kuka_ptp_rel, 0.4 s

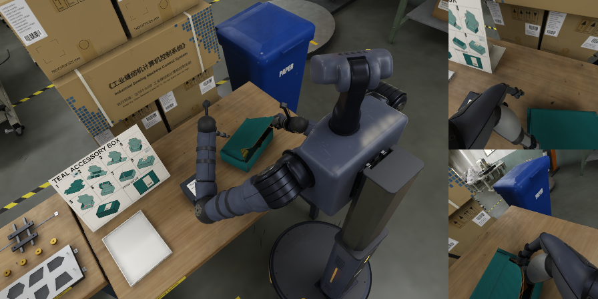R joints -2 16 -28 113 -17 -60 123, 521 -115 892, 61 59 -53, 51 -80 -30, 0, tips 16 37 124, 23 52 125, 9 53 126, -10 43 56, -22 42 51. L joints 36 30 -33 106 38 -96 93, 548 144 981, -4 -58 -82, -67 -59 45, 96, tips 15 10 123, 24 -102 126, 6 -104 125, -10 -40 66, -21 -39 59. Torso joints 780. Base. Camera -263 525 2047, 55 -28 -79, -60 -79 -14

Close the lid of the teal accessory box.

R: GRIP(0.0)
L: PTP_REL {A1 13.38, A2 -11.92, A3 -7.61, A4 -22.41, A5 3.52, A6 -5.34, A7 -11.89}
